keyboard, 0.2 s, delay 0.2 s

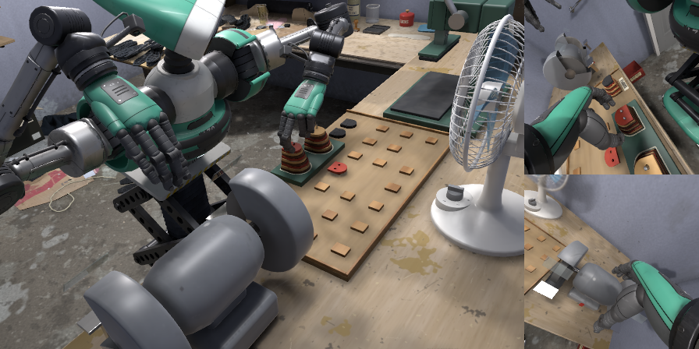R -196 347 557, -1 100 0, 79 1 -62, 96, tips 15 -12 123, 21 106 124, 4 106 125, -13 107 122, -28 104 102. L 28 534 902, -1 100 -1, 62 2 79, 58, tips 15 -10 124, 24 -83 125, 7 -83 125, -10 -40 61, -22 -40 55. Base. Camera 637, -6 57 82, 99 11 0

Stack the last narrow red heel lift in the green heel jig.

L> d31 f19 s4 ring 0 0 1
